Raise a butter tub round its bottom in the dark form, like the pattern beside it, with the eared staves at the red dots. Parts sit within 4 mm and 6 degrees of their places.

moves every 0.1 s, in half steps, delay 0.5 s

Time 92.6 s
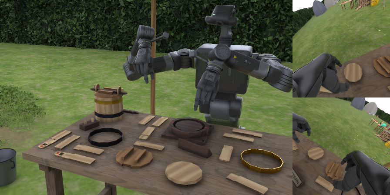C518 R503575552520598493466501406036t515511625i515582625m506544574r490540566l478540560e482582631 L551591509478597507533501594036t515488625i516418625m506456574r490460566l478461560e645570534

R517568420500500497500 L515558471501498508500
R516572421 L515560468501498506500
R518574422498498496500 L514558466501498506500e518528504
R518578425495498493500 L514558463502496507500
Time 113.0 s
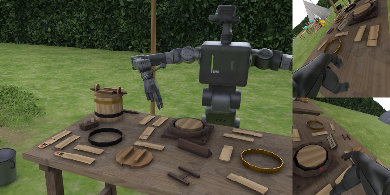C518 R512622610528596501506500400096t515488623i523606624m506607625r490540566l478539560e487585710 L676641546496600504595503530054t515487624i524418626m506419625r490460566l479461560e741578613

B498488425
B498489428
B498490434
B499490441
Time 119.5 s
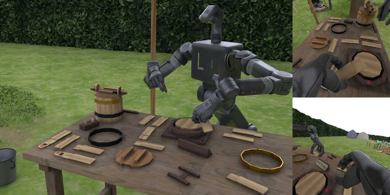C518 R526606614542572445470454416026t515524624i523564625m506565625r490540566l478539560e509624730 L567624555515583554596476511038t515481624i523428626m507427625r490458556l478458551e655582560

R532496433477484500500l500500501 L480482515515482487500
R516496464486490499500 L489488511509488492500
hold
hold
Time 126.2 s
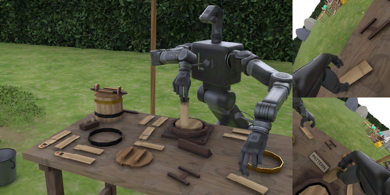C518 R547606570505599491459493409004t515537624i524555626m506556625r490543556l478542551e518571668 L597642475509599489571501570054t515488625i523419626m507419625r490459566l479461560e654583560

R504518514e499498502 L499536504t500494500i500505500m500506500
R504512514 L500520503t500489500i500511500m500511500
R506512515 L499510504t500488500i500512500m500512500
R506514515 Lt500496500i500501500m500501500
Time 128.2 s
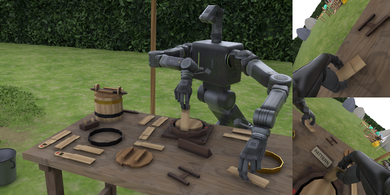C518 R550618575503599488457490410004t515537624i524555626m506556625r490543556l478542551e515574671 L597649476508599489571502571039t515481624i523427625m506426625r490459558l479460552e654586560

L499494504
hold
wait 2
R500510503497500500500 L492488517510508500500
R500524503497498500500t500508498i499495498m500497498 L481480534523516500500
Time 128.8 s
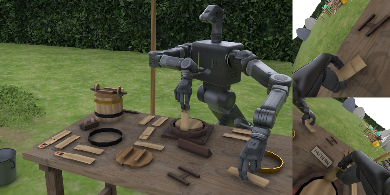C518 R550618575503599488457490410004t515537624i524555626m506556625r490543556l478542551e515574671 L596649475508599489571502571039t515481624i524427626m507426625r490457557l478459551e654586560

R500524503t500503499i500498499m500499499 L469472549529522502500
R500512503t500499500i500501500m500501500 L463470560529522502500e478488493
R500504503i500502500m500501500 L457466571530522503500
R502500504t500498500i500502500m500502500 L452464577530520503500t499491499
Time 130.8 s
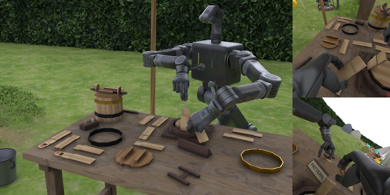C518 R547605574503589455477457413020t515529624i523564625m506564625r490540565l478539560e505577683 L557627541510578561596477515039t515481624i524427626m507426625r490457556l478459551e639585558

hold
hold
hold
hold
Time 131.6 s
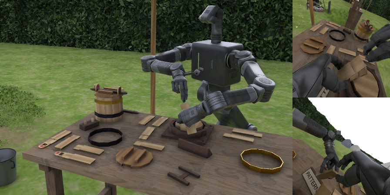C518 R546605571504581441489442420020t515529624i523564625m506564625r490540566l478539560e504584686 L550625554510564576597478506039t515481624i524427626m507426625r490457556l478459551e634589559

hold
hold
hold
B500499503
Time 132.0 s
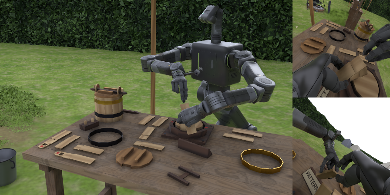C518 R546605571504581441489442419020t515529624i523564625m506564625r490540566l478539560e504584687 L550625554510564576597477506039t515481624i524427626m507426625r490457556l478459551e634589559

B499494510
B499488522
B498481534
B498475544
B497469553
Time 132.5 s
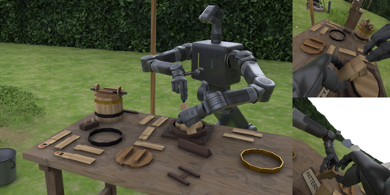C518 R546605571504581441489442419020t515529624i523564625m506564625r490540566l478539560e504584686 L550625554510564576597477506039t515481624i524427626m507426625r490457556l478459551e634589559

B497465562
B498462568
B498460572
B498457576
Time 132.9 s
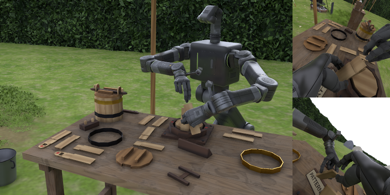C518 R552605571509581442496442419020t515529624i523564625m506564625r490540566l478539560e500584683 L558625555504564577597477513039t515481624i524427626m507426625r490457556l478459551e642589569

L499498502 B497456578
B497457576
B498458576
B498461571
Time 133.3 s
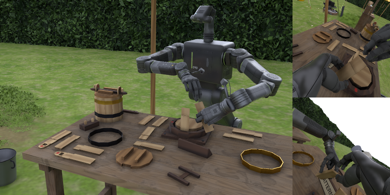C518 R567605576520581444511442420020t515529624i523564625m506564625r490540566l478539560e494584675 L575625561490564576592478531039t515481624i524427626m507426625r490457556l478459551e656589591

B498464565
B498467559
B498472549
Lt502492499i499504499r500500501 B498478539
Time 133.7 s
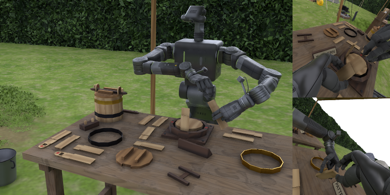C518 R581605583531581450527442424020t515529624i523564625m506564625r490540566l478539560e491584666 L592625570474564573584477550039t515481624i524427626m507426625r490457556l478459551e665589613

B498484529
B499490518
B499496507
hold
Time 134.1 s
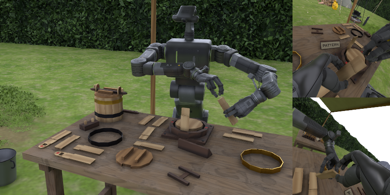C518 R595605594541581458544442431020t515529624i523564625m506564625r490540566l478539560e488584654 L609625583459564565571477567039t515481624i524427626m507426625r490457556l478459551e670589643

hold
hold
hold
hold
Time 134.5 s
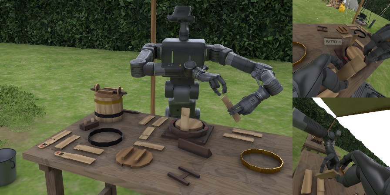C518 R599605598544581461549442435020t515529624i523564625m506564625r490540566l478539560e488584651 L613625589454564562565478572039t516481624i523427625m507427625r490457557l478459551e670589651

hold
hold
R502500501 Lt499492499m500503500
R508516493500498500500
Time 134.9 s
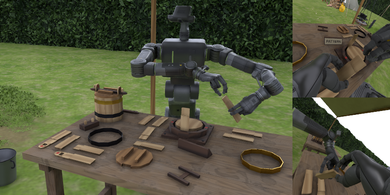C518 R599605598544581461549442435020t515529624i523564625m506564625r490540566l478539560e488584651 L614625589454564562566478572039t516481624i523427625m507427625r490457557l478459551e670589651

R517534485500494500500t500503500i500497500m500498500
R518536484t500505500i500495500m500496500
R514526488t500505500i500495500
R508512496t500505500i500495500m500496500
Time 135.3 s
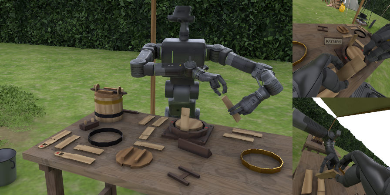C518 R599605598544581461549442435020t515529624i523564625m506564625r490540566l478539560e488584651 L614625589454564562566477572039t516481624i523427625m507427625r490457557l478459551e670589651

R503506500t500505500i500495500m500496500
Rt500505500i500495500m500496500
Rt500501500i500498500m500496500
Rt500500499i500500499m500495500
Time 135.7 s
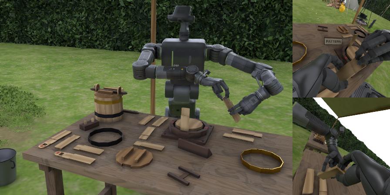C518 R602611595545581462551442436014t515533625i523561625m506562625r490540566l478539560e491587651 L614625589454564562566477572039t514481624i523427625m507426626r490457557l478459551e670589651

Rt500505499i500497499m500500499 Lt502492499m500504499
Rt501510497i499495499m500499499r500500498l501501499
Rt501515496i499493498m500497498r500500497l501500497 Lt501494499i500503500m500503499
Rt501513496l501500497 Lt500498500i500501500m500501500
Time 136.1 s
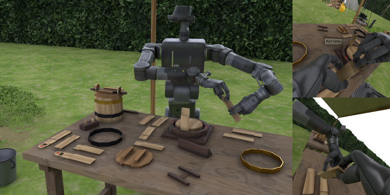C518 R603613595545581462550442436006t515536625i524557626m506557625r490540566l478539560e493589651 L614625589454564562565477572039t514481624i523427625m507426626r490457557l478459551e670589651

Rt501512496m500495498r500500497l501500497 Lt500501500i500499500m500499500
Ri498492497r500500497 Lt500501500i500499500m500498500
Rr500500497l500500498 Lt500502500i500498500m500498500
Rr500500497l500500498 Lt500502500i500497500m500497500
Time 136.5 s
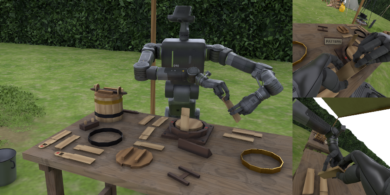C518 R603613595545581462550442436004t515538625i524556626m506557625r490540564l479539558e493589651 L614625589454564562566477572039t514481624i523427625m507426626r490457557l478459551e670589651

Lt500505500i500494500m500494500r500501501l500501501
Rt502511496r500501497l500501498 Lr500502503l500501504
R498496503 Lt501503500r500503504l500501503
Lr500501506l501501506
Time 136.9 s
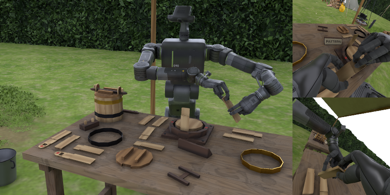C518 R603613595545581462550442436004t515538625i524556626m506557625r491540561l479539555e493589651 L614625589454564562566478572043t514483624i523425625m507424626r490457557l478459551e670589651

Ri499493498r499501499l500501499 Li500499500r500500505
Ll501501504
L500494500r500500502
R493498502500504503500r500501499l500501499 L509482489l500500501
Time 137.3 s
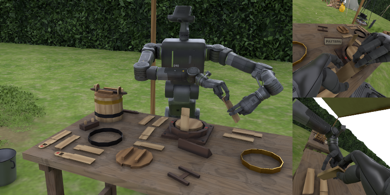C518 R603613595545581462550442436004t514538624i524555626m506557625r491540558l479540553e493589651 L614625589454564562566477572053t514487625i523420625m507419626r490460560l478460554e670589651

R484500500502508507500 L518470474498500499500
R474500497507516513500 L518476468488498493500
R463498492511522519500e503460492 L511492470476496486500
R456492485512522520500e505450491 L503510477471496482500
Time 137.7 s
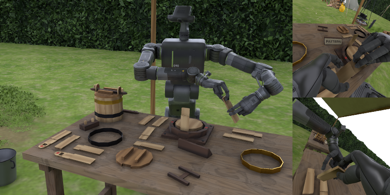C518 R603613595545581462550442436004t514538624i524555626m506557625r490541557l478541552e493589651 L614625589454564562566477572054t515488625i523419625m507418626r490460565l479461559e670589651

R450488479512522520500e503448492 L498524483469496481500
R442484470512524520500t503512496r500501500e504450495 L493532487470494479500
R438480462514524521500e505450497 L493536489472494478500
R436476455515524520500e510452497 L496534492473496479500
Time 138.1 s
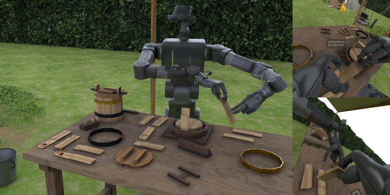C518 R599614594536585462549448430004t514537624i524555626m506557625r490542556l478542551e493586651 L617622583456568558564479574054t515488625i523419625m507418626r490460566l479461560e668587649

R436474452515524520500e515458497 L501534493474496477500
R436472449515524517500e521462496 L502530494473494476500
R437474448515524517500e524464499 L501530496473494476500
R438474449516524515500 L504526495473494476500
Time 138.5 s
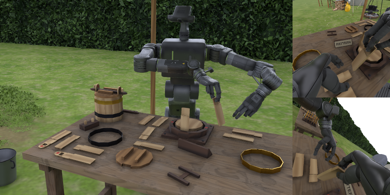C518 R588612588517592465543461418004t515537624i524555626m506557625r490542556l478542551e493576650 L617628578465585540559486580054t515488625i523419625m507418626r490460566l479461560e671586651

R443480456516524515500 L502522497476494476500
R449494468516526515500 L501518498476494476500
R456502478516524512500t503511497i498493497m499495497 L498514499476496479500
R473504492509516507500 L498506499486498486500
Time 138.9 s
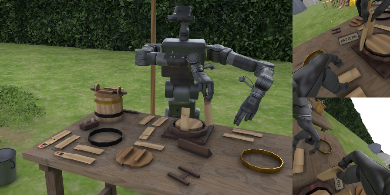C518 R572607576498597476530478407004t515537624i524555626m506557625r490543556l478542551e496566649 L618637576481596520554493584054t515488625i523419625m507418626r490460566l479461560e675587655

L499500502
L499496502498500499500
hold
hold
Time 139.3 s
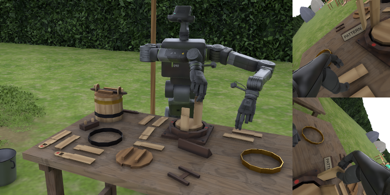C518 R562605569485598489515492401004t515537624i524555626m506557625r490543556l478542551e503562649 L619641574497600503550499587054t515488625i523419625m507418626r490460566l479461560e677586658

R496508505508504496500 L498534503
R495520506518510494500 L499568502
R497524508515508494500 L499570502
R499518512507502498500 L499546502t500497500i500503500m499503500
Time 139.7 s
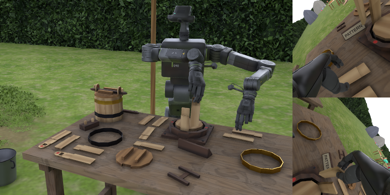C518 R560606568483598491512493401004t515537625i524555625m506556624r490543556l478542551e505562649 L620642573500600500550500587054t515488625i523419625m507418626r490460566l479461560e677586658

R496512515 L498528503498498499500t500492500i500508500m499509500
R495512516 L498516503t500488500i500512500m500513500e497502498
R498512516m500497499 L498506503t500489500i500512500m500512500
R498514516 Lt500500499i500501500m500501500
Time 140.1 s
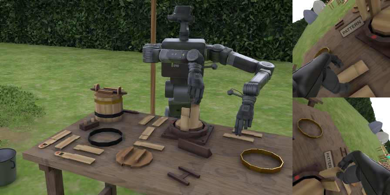C518 R560609569485599500508501400004t515537625i524555625m506556624r490543556l478542551e506564648 L620651573500600500550500587054t515488625i523419625m507418626r490460566l479461560e676589658

R497516510 Lt501495498i500500499m500502498l500500499
R498516506 Lt501489498i500502499m500503498r500500497l500500497
R499514504498500499500 Lt501488498i500504499m500505498l501500497
R499510507496500499500 L500496503i499506499m500506499r500500497
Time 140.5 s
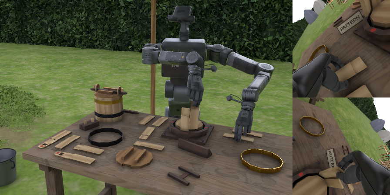C518 R560612572486599501508502400004t515537625i524555625m506556624r490543556l478542551e505565648 L619657573500600500549500587040t515482625i524427626m506427626r490460566l479461560e675592657

R498506509493500499500 L498478503r500500497l501499497
R495502509493500499500 L498458503
L499452502r500500497l500500498
R498498506498500499500 L500464503r500500497l500500498
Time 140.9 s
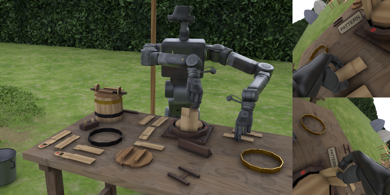C518 R560616573486599501507502400004t515537625i524555625m506556625r490543556l478542551e503568648 L620657573500600500549500587039t515481624i524427625m506427625r490460563l479461557e675591657

hold
R499498502
L499496502r499499498l500499498
hold
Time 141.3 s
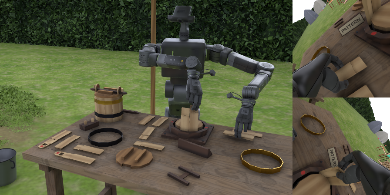C518 R559617574486599497508498400004t515537625i524555625m506556625r490543556l478542551e500568648 L620651574500600500549500587038t515481624i523427625m506427626r490460560l479460554e676589658

hold
Lr500498499l500499499
R499498502 L498496503502502501500
R499508502500502500500e508498499 L495484503507506508500
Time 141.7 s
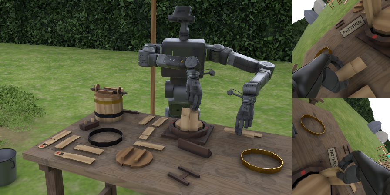C518 R559618574486599496507497400004t515537625i524555625m506556625r490543556l478542551e500569648 L620649574500600500549500587038t515481624i523427625m506427626r491460558l479460553e677589658

R497520500502502501500t502509497i498494498m500497499 L491472505513508513500
R497520500t501503499i499498499m500499499 L487468507518510516500
R498514503t500499500i500501500m500501500 L484470508518510519500
R498504503t500499500m500502500 L483474509518510519500
R498500503t500498500i500502500m500502500 L481478511518510519500
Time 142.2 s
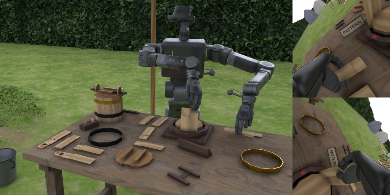C518 R559618574486599497507498400004t515537625i524555625m506556625r490543556l478542551e500569648 L620649574500600500549500587038t515481624i523427625m506427626r490458556l478458551e677589658

Rt500498500i500502500m500503500 L480480512518508519500
R500494503t500495500i500506500m500506500r500499501l500499501 L480482512518506519500
R499470504t500494500i500508500m500506501r500498504l500500503 L482482514519506518500
R501444506498498499500i500506500l501498505 L482480514519508518500
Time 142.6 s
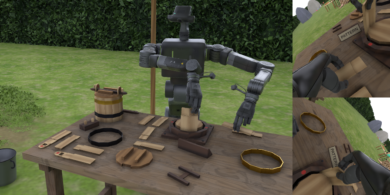C518 R559622574486599497506498400006t515536625i524556626m506557625r490543556l478542551e501570648 L617644575489599511555497583038t515481624i523427625m506427626r490458556l478458551e675588656

R510424523491490493500m500501500r500499507l500499503 L486476514519506518500
R523422541483480486500l501498504 L486476514519506518500
R534426560478474486500r500500504l501499504e446474511 L489474514519506518500
R544436570478474486500r500500502l501499503e452476513 L490472515522504517500
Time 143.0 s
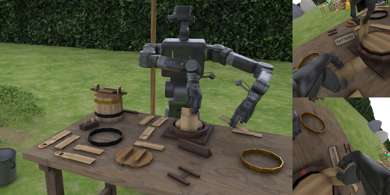C518 R559622574486599497507498400012t515533625i524559626m506561625r490542556l478542551e501570648 L613640577477594525561494579038t515481624i523427625m506427626r490458556l478458551e673589654

R554448573480474484500l500500502e467484510 L495470513522504517500
R560462570480472484500r500500501 L496470512522504517500
R564478558480472484500 L497472510520504516500
R567490545480472484500 L497472510522504514500
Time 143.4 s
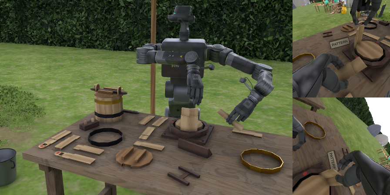C518 R562609577491599490513492401021t515528625i524565626m506564625r490540563l478540556e495565649 L610636580466586539565492575038t515481624i523427625m506427626r490458556l478458551e670590651

R567502527480472484500 L499472512522504514500
R567510515480472484500 L499474512523504516500
R562516505478472486500e518542494 L498478509523502516500
R554518502480474487500e510542497 L497482508523502513500
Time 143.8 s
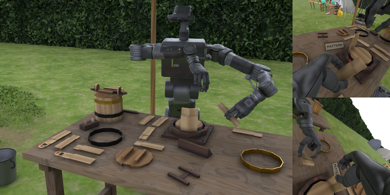C518 R575597593507596473532472410021t515528625i524565626m506564625r490540566l479539559e487562651 L608629584456572554569489571038t515481624i523427625m506427626r490458556l478458551e666591648

R530512501487482490500 L498490506514502508500
R509502502 L498494503
R498498503498500499500
hold
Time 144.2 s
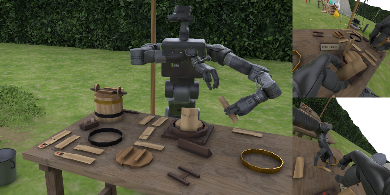C518 R588597597522590463544457421021t515528625i524565626m506564625r490540566l479539560e488568650 L608624585451560564572486568038t515481624i523427625m506427626r490458556l478458551e663591646

hold
R506516492
R514534483498502499500t500505500i500496500m500498500
R514538483t500507500i500494500m500495500
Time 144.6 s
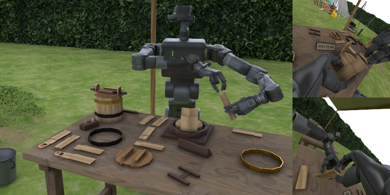C518 R596600597533585459550447431021t515528625i524565626m506564625r490540566l479539560e490574650 L607622586448549570574485565038t515481624i523427625m506427626r490458556l478458551e659592644

R509526489t500507499i500494499
R504514495t500507499i500494499m501495500
R501504498t500505500i500495500m501495500
Rt500504500m500495500
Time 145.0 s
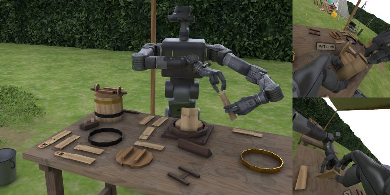C518 R597601596533585458550447431021t515528625i524565626m506564625r490540566l479539560e490575650 L607622586448549570574485565038t515481624i523427625m506427626r490458556l478458551e659592644

R499498502t500499500i500501500m500497500
Rt501505498i499498499m499499499
Rt501510496i499496498m500497498r500500497l500500498 L498496503
Rt501513496i499495499m500496498l501500497
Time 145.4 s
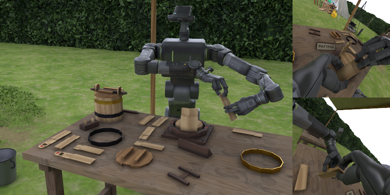C518 R599608593533584458549446431008t515536624i524558625m506559625r490540566l479539560e494580650 L607622586448549570574484565038t515481624i523427625m506427626r490458556l478458551e659592644

Rt501511496i499495498r500500497 Lt500492499i500504499m499505498
Rm499495498r500500497l501501497 Lt500497500i500501500m500502500
Rt501510497 Lt500501500i500499500m500499500
Rr500500497l500500498 Lt500501500i500498500m501498500
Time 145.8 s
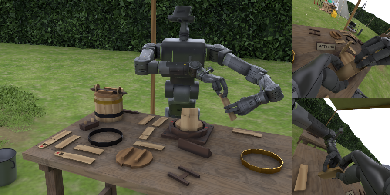C518 R599608593533584458549446431006t515536625i524557625m506556626r490540566l479539560e494580650 L607622586448549570574484565038t515481624i523427625m506427626r490458556l478458551e659592644

Rr500500497l500500498 Lt500502500i500498500m500498500
Lt500502500i500498500m500498500
Rr500501497l500501498 Lt500505500i500494500m500493500r500501501l500501501
Lr500503503
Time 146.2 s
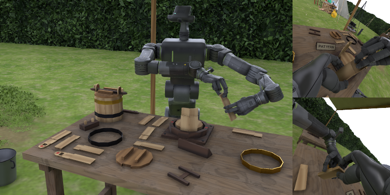C518 R599608593533584457549446431004t515538624i524556625m506557625r490540562l479540556e494580650 L607622586448549570574484565040t515482624i523427625m506427626r490458556l478458551e659592644

Lr500502506l500501504
Rr499501499l500501499 Ll501501504
Ll501501506
Lr500500502
Rr500501499 L500496500r500500502l500501504
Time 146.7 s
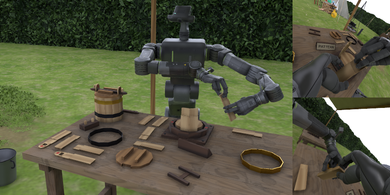C518 R599608593533584458549446431004t515538624i524556625m506557625r491541558l479540553e494580650 L607622586448549570574484565049t515486624i523422625m507421626r490458557l478459551e659592644

R494496501502502501500 L511486486r500500502l500500502
R488496496503504505500 L522476472498500496500r500500502
R479494488508504509500e500466497 L527484478489496489500r500500502
R470490484510506510500e498456496 L528500494479492481500e539482518
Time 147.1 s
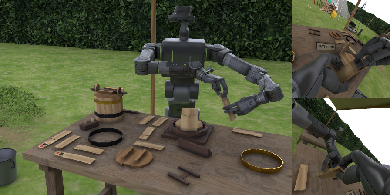C518 R599608593533584458549446431004t515538624i524556625m506557625r490542556l478542551e494580650 L607622586448549570574484565054t515488624i523419625m507418626r490460562l479461557e659592644

R462488480510506513500 L533514506473490476500
R457488477510506513500 L533520513471490475500
R453488473510506513500 L532528518473490473500
R453488473509504512500 L531530519474490475500
